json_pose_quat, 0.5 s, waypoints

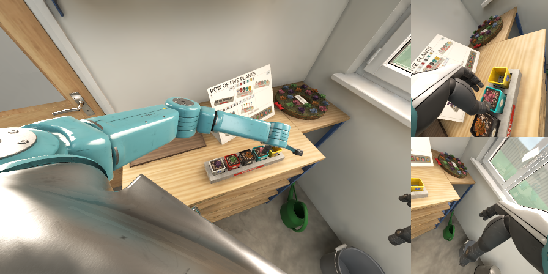R 370 -291 293, 0 0 -100, 95 -31 0, 96, tips 15 -12 123, 21 106 124, 4 106 125. L 540 18 121, 0 -1 -100, -97 -23 0, 39, tips 15 -20 124, 21 -73 125, 4 -74 125. Base. Head 32 52. Camera 90 40 655, 53 33 -78, 53 -85 0
{"right": {"position": [0.370, -0.291, 0.293], "rotation": [0.001, 0.809, 0.588, 0.001], "gripper": 0.096, "thumb": [0.015, -0.012, 0.123], "index": [0.021, 0.106, 0.124], "middle": [0.004, 0.106, 0.125]}, "left": {"position": [0.540, 0.018, 0.121], "rotation": [0.003, 0.785, -0.620, 0.002], "gripper": 0.039, "thumb": [0.015, -0.020, 0.124], "index": [0.021, -0.073, 0.125], "middle": [0.004, -0.074, 0.125]}, "base": [0.000, 0.000, 0.000], "head": [0.560, 0.902]}

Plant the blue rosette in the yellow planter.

{"left": {"position": [0.513, 0.126, 0.151], "rotation": [0.004, 0.863, -0.505, 0.001]}, "head": [0.559, 0.902]}
